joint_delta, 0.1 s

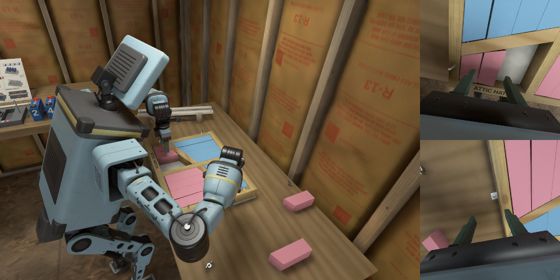R joints 107 91 -72 123 95 -97 48, 362 -444 110, 0 0 -100, 26 97 0, 63. L joints 114 13 -82 120 91 -98 -88, 338 -3 99, 0 0 -100, -25 -97 0, 63. Torso joints 402. Base. Camera -98 -868 843, 52 61 -59, 78 -63 4

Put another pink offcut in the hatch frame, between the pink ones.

R499499499495499501496500 L500498499495500500497500 B503497500
